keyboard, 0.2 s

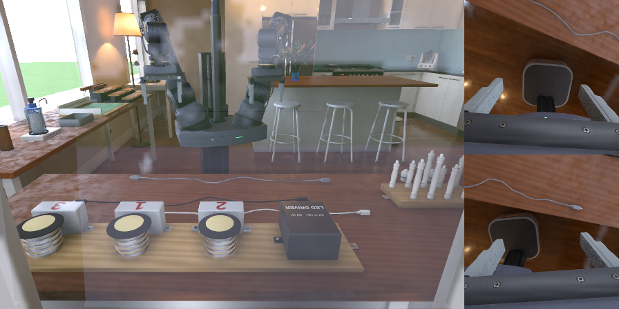R -252 175 1029, 0 100 0, -96 0 -27, 110. L 132 191 1118, 0 100 0, -96 0 -27, 110. Base. Camera 482, 0 35 94, 100 1 0

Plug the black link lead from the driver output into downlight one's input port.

-
